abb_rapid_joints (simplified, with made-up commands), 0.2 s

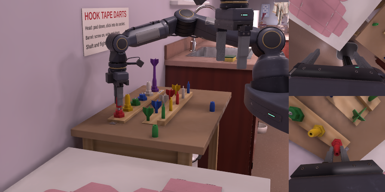R joints 16 70 42 49 -61 78 -172, 655 -213 912, 0 0 -100, -21 98 0, 21. L joints -14 12 -13 93 -18 76 5, 431 270 1139, 0 0 -100, 0 -100 0, 110. Torso joints 571. Camera 781 1034 1266, -17 -95 -26, -98 18 0
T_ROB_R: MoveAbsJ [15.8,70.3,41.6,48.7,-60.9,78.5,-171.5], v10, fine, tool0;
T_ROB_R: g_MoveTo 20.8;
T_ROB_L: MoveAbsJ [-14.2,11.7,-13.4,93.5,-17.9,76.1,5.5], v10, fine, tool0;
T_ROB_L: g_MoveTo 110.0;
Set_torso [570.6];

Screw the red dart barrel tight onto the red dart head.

T_ROB_R: MoveAbsJ [16.0,71.0,41.3,48.7,-61.1,77.5,-171.4], v50, fine, tool0;
T_ROB_R: g_MoveTo 0.5;
